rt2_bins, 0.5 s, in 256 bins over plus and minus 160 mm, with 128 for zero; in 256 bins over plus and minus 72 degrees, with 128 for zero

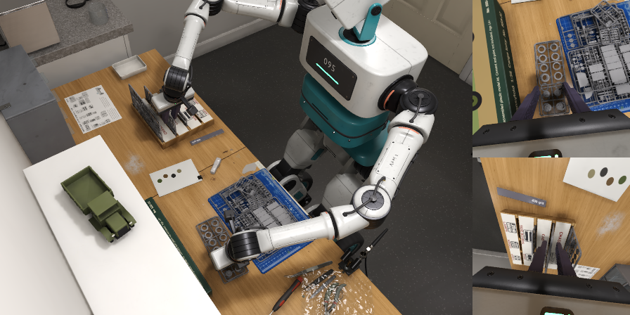R 532 -300 90, 2 -37 -93, 100 8 -1, 24. L 602 211 21, -2 -36 -93, -100 3 1, 62. Base. Camera 856 643 1127, -33 -52 -79, -86 51 2

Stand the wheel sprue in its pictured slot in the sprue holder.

0 128 129 137 128 128 128 207 128 128 138 128 128 128 143 128 128 128
